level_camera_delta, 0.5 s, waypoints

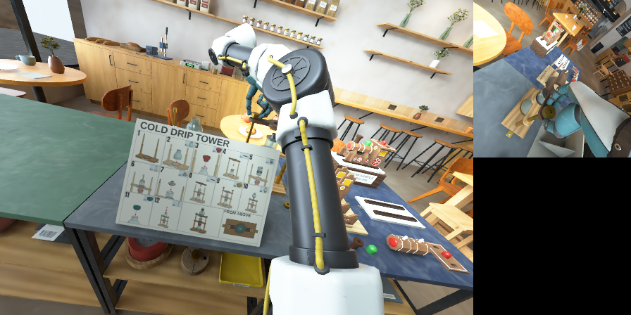R 110 167 610, 0 100 0, 100 0 7, 28, tips 15 25 124, 24 69 125, 6 68 125, -10 43 56, -22 42 51. Base. Head -57 23. Camera 1238, 12 51 85, 97 -23 0

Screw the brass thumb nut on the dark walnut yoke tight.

R501501499500424501503t500498500i500501500m500502500r501497503l501497503 B500500500 E500500
